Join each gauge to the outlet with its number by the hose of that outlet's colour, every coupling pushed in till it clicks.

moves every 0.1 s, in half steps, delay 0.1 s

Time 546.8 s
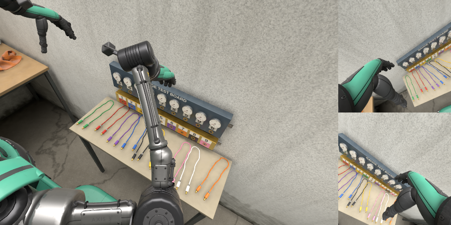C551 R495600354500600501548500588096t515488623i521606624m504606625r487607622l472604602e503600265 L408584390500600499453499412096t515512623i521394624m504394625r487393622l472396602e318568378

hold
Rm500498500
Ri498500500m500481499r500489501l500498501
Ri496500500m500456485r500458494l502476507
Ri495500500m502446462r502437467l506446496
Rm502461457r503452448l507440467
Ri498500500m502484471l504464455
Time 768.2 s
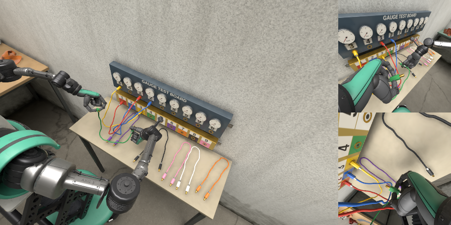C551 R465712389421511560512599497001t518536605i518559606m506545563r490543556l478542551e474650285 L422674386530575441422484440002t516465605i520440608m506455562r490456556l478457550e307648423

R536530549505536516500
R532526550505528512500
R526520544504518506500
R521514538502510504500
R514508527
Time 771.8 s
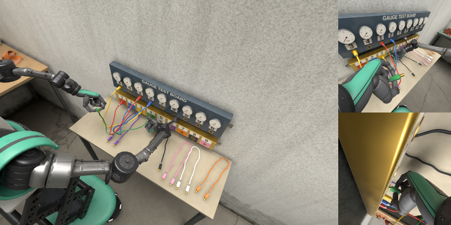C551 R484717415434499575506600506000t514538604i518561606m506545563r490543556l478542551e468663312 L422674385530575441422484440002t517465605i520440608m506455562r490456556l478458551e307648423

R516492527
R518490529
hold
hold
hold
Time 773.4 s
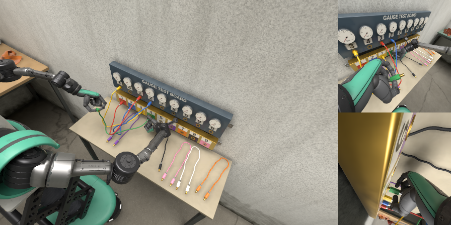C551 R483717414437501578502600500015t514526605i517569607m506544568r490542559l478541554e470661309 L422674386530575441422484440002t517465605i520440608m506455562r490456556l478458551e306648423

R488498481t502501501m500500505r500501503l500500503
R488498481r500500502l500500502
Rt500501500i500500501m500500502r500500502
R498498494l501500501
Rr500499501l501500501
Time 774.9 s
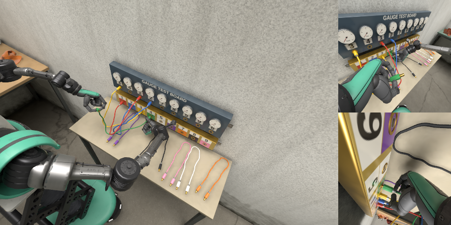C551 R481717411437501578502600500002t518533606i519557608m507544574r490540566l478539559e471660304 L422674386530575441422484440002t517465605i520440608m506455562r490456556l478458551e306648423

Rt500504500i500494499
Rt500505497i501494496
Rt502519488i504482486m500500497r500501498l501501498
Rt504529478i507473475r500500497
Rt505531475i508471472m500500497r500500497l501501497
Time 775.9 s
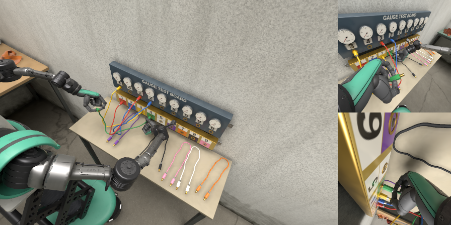C551 R481717411437501578502600500000t518539605i519555608m507544567r490540559l479540554e471660304 L422674386530575441422484440002t517465605i520440608m506455562r490456556l478458551e306648423

Rm500500497r500501497l500501498
hold
R502498504
R505496508i508469472m500501498r500501499l500501498
R507494511
R509494515
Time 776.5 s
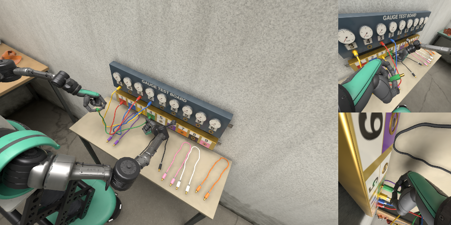C551 R481717411437501577502600500000t518539605i519555608m507545563r490541557l478542551e471660305 L422674385530575441422484440002t517465605i520440608m506455562r490456556l478458551e306648423

R511494517r499502499
R512492519
R514490523
R516490525
hold
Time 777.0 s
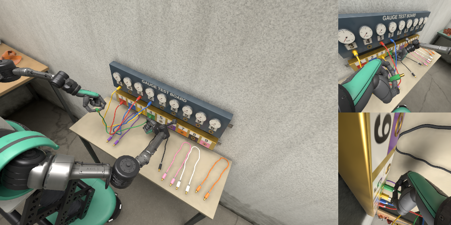C551 R482717412436502577502600499000t517540604i519557607m507545563r489543556l478542550e471660307 L422674385530575441422484440002t517465605i520440608m506455562r490456556l478458551e306648423

hold
hold
R509494515t506526478i508468475
R507496509t504519486i506475482m500499502r500499502l500499501
R504498506t502502498i502494495m500499506r500498506l501498505
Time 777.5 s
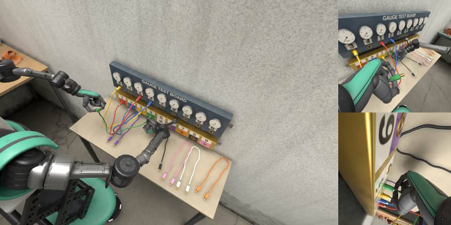C551 R482717412437502578502600499000t517541604i518557607m507545563r490543556l478542551e471660307 L422674385530575441422484440002t517465605i520440608m506455562r490456556l478458551e306648423

R502498504t501488503i499509500m500498508r501497507l501498508
R502498504t500486503i498512500m500499508r500499507
Rt500485504i498512501m499500506l500499504
Rt500494500r500500502
R498500494t500499499i500501500r500500502
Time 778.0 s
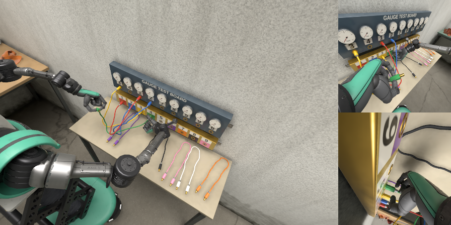C551 R482717413437501578502600500017t517525607i517570607m506543574r490540565l478539559e471660307 L422675386530575441422484440002t517465605i520440608m506455562r490456556l478458551e306648423

R496498478i500498500r500500501
R497496458500498498500
R495492436500494496500
R495486420500490494500 Lt503490496i501511493
R498474406497484490500
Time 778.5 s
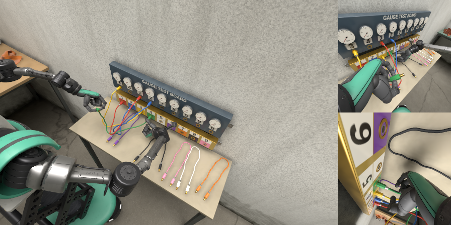C551 R481715401434503575505600500015t517525606i517568607m506543574r490540566l478539559e473657295 L422674386530575441422484440002t517465605i520440608m506455562r490456556l478458551e306648423

R502460398497478484500
R508442403498472478500
R513430413500466474500
R518416428502460470500
R519412438503458468500
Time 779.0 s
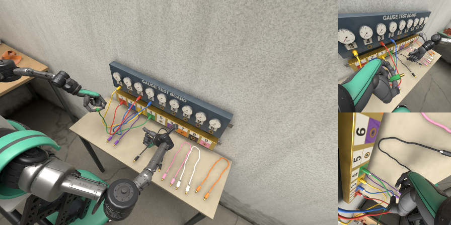C551 R482701377420520557525597502015t517525606i517568607m506543574r490540566l478539559e474643277 L422674386530575441422484440002t517465605i520441608m506455562r490456556l478458551e306648423

R520410446505460467500
R520414450506462471500
R518422454508464475500
R515432461508468477500
R513444467508474481500
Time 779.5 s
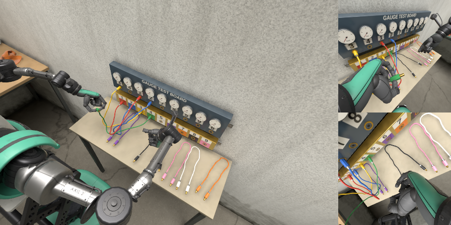C551 R486681363414539532546587518015t517525606i517568607m506543574r490540566l478539559e473634270 L422674386530575441422484440002t517465605i520441608m506455562r490456556l478458551e306648423

R510454473509478483500
R508464479507482487500
R505474488505486492500
R503486494
R500496498502498498500
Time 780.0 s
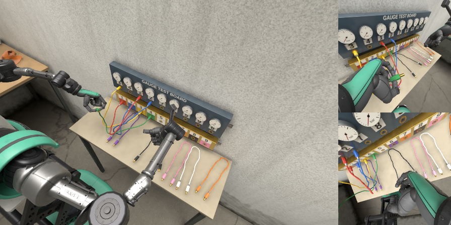C551 R488673358414547522551581529015t517525606i517568607m506543574r490540566l478539559e472631267 L422674386530575441422484440002t517465605i520441608m506455562r490456556l478458551e306648423

hold
hold
R500500500
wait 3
R498498500 L498500500 B500499499
R496498502 L496500502 B500498499
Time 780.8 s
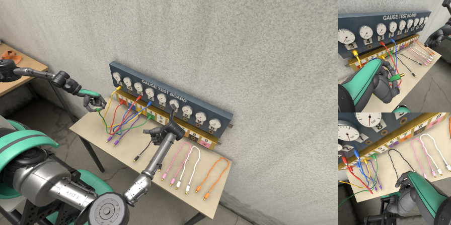C551 R488674358415547522552580529015t517525606i517568607m506543574r490540566l478539559e471631267 L422674386530575441422484440002t517465605i520441608m506455562r490456556l478458551e307648423

R494498502 L494500502 B500497500
R494500502 L494498502 B500497500
R494500502 L492498505 B500496500
R492500505 L492498505 B500495500
R490500505 L490500505 B500495500
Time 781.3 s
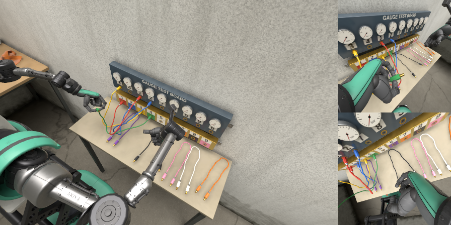C551 R488674358415547523552580529015t517525606i517568607m506543574r490540566l478539559e473631266 L422674386530575441422484440002t517465605i520441608m506455562r490456556l478458551e306648422

R488500505 L490500505 B500494500
R488500505 L489500507 B500493500
R487498507 L485498507 B500492500
R487500507 L485498507 B500492500
R485500507 L485500507 B500492500
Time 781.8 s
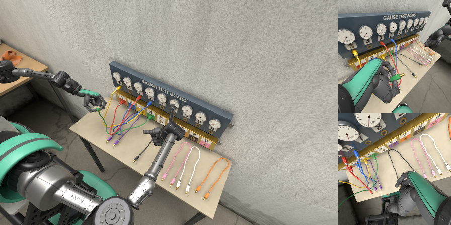C551 R488674358415547522552580529015t517525606i517568607m506543574r490540566l478539559e476631264 L422674386530575441422484440002t517465605i520441608m506455562r490456556l478458551e306647420

R483500509 L483500509 B500491500
R481498510 L483500509 B501490500
R481498510 L481500510 B501489500
R483500509 L481500510 B500489500
R481500512 L481500512 B500489500
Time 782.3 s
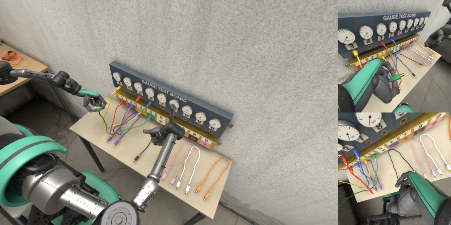C551 R488674358415547522552580529015t517525606i517568607m506543574r490540566l478539559e481631262 L422675386530575441422484440002t517465605i520441608m506455562r490456556l478458551e305647417

R477498510 L477498512 B500488500
R475498512 L475498512 B500487500
R477500514 L477500514e474488496 B500486500
R477500512 L477500512 B500486500
R477498512 L477500514 B500486500
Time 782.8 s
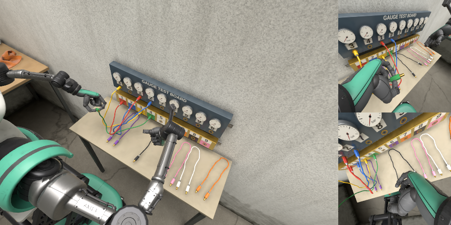C551 R488674358415547522552580529015t517525606i517568607m506543574r490540566l478539559e487631259 L422675386530575441422484440002t517465605i520441608m506455562r490456556l478458551e304645413

R475498514 L473498514500500502500 B500486500
R471498514 L471498514 B500485500
R471500514 L471500514 B500484500
R471500514 L471500514 B500484500
R473500514 L473500514 B501484500
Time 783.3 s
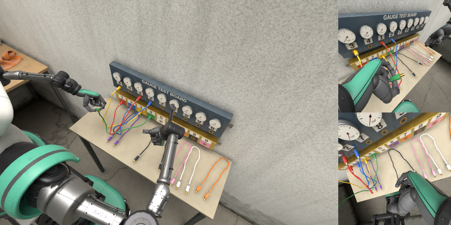C551 R488674358415547522552580529015t517525606i517568607m506543574r490540566l478539559e494632257 L422674386530575441422483440002t517465605i520441608m506455562r490456556l478458551e303644406

R471500516 L471500516 B500483500
R469500517 L469500519 B500483500
R469498517 L469500517 B500483500
R469498515 L467498515 B501483500
R469500517 L467500517t503489495i500510494 B500482500
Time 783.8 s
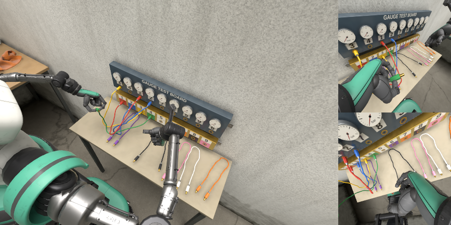C551 R488673358415547522552580529015t517525606i517568607m506543574r490540566l478539559e503634255 L422674386530575441422484440002t517465605i520441608m506455562r490456556l478458551e303642399

R469500517e505500514 L469500519 B500482500
R467498517 L469500517 B500482500
R467496517 L467498517 B500481500
R467502517 L465500517 B500481500
R467500517 L467500519 B500481500
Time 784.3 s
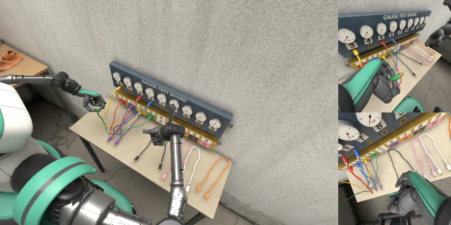C551 R488674358414547522552581529015t517525606i517568607m506543574r490540566l478539559e512635254 L422674386530575441422484440003t518465605i518440607m506455562r490456556l478458551e303640389

R467500517 L467500519 B500482500
R467498519 L465500519502500502500 B500482500
R467498519 L465500517 B501482500
R467498519 L465500517 B501481499
R467500519 L467500519 B500481499
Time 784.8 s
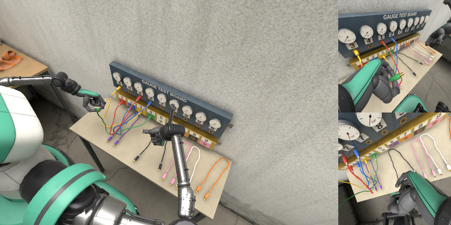C551 R488673358414547522552581529015t517525606i517568607m506543574r490540566l478539559e522638255 L422675386530575441422484440003t518465605i518440607m506455562r490456556l478458551e305637380

R467500517 L469500519 B500481500
R467498515 L467498517 B500482500
R467498517 L465498517 B500482500
R467500519 L467500519t501489495 B500482500
R467500517 L467500517 B500482500
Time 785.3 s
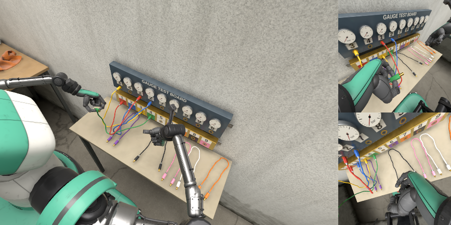C551 R488674358415547522552581529015t517525606i517568607m506543574r490540566l478539559e531641256 L422675386530575441422484440002t517465605i518440607m506455562r490456556l478458551e308635370

R469500517 L469500517 B500482500
R471500516 L469500517 B500482500
R469498515 L469500515 B500483500
R471498514 L469500517 B500483500
R469498517 L469498517 B500483500
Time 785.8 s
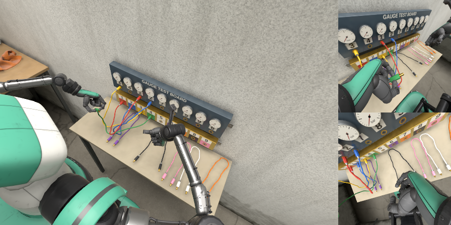C551 R488674358414547522552581529015t517525606i517568607m506543574r490540566l478539559e539643258 L422675386530575441422484440002t517465605i518440607m506455562r490456556l478458551e312632361

R471500516 L471498516 B501484500
R473500514 L473500514 B501485500
R473500514 L471500514 B500485500
R471500514 L471500514 B500484500
R473498512e500500522 L473498512 B500485500
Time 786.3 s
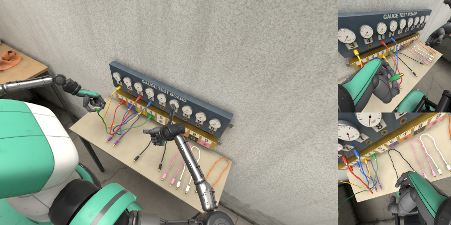C551 R488674358414547522552581529015t517525606i517568607m506543574r490540566l478539559e545646261 L422675386530575441422484440002t517465605i518440607m506455562r490456556l478458551e317630354

R475498512 L477498512500500502500 B500486500
R479500514 L477500514 B500486500
R477500514 L475500514 B500487500
R479498512 L477500512 B500487500
R479498510 L479500512 B500488500
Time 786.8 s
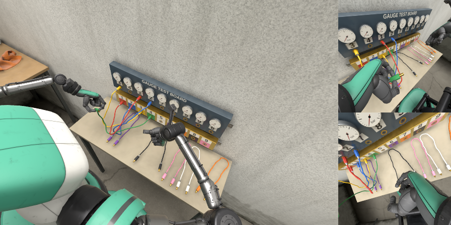C551 R488674358414547522552581529015t517525606i517568607m506543574r490540566l478539559e551646263 L422675386530575441422484440002t516465605i518440607m506455562r490456556l478458551e322629348

R479498510 L479500510 B500488500
R481500510 L481498510 B500489500
R481500512 L481500510 B500490500
R481500510 L483500509 B500490500
R483500509 L483500509 B500491500
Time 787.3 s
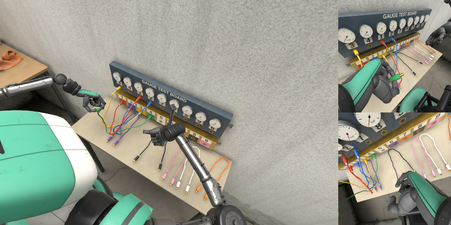C551 R488674358414547522552581529015t517525606i517568607m506543574r490540566l478539559e555647265 L422675386530575441422484440002t516465605i518440607m506455562r490456556l478458551e326628344

R485498507 L485498509 B500491500
R487498507 L487498507 B500492500
R489500507 L486500505 B500493500
R488500505 L488500505t501489494 B500494500
R488500505 L488500505 B501494500
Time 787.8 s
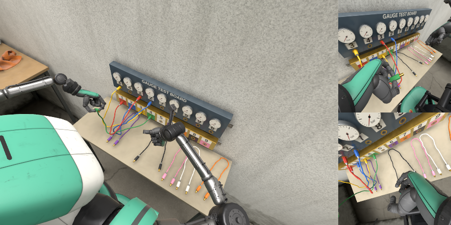C551 R488674358414547522552581529015t517525606i517568607m506543574r490540566l478539559e557648267 L422674386530575441422484440002t516465605i518440607m506455562r490456556l478458551e329627341

R490498505 L490500505 B500495500
R494500504 L492500505 B500496500
R494500502 L494500504 B500496500
R492498503 L492498503 B500496500
hold
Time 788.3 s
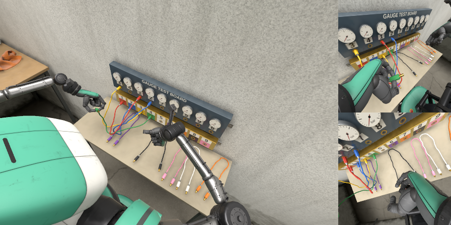C551 R488674358414547522552581529015t517525606i517568607m506543574r490540566l478539559e559648268 L422675386530575441422484440002t515465605i518440607m506455562r490456556l478458551e331627340

R498500500 L498498500
B501499500
hold
R500500502
L502500500
